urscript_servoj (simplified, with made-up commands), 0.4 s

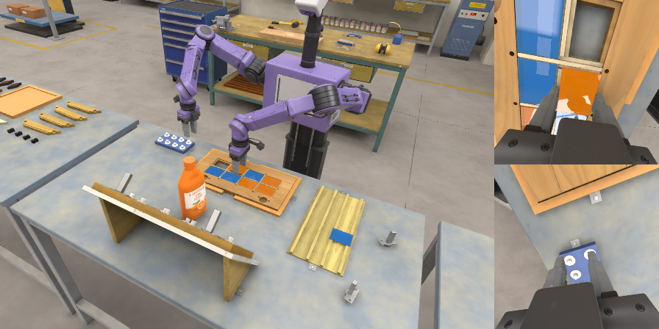R joints 154 61 15 116 -49 -79 -34, 438 -349 107, 0 0 -100, 100 -1 0, 35. L joints 112 -3 56 89 -44 -68 14, 432 -73 35, 0 0 -100, -99 -14 0, 52. Torso joints 801. Base. Camera 1292 537 865, -66 -44 -61, -58 82 4
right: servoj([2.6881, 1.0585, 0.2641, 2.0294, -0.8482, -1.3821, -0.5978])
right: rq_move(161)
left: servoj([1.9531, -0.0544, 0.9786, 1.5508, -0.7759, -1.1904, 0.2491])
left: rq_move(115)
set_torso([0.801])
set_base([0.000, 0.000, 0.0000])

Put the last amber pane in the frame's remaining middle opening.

left: servoj([1.9481, -0.0584, 0.9744, 1.5462, -0.7787, -1.1853, 0.2466])
left: rq_move(74)
set_base([0.000, 0.000, 0.0004])
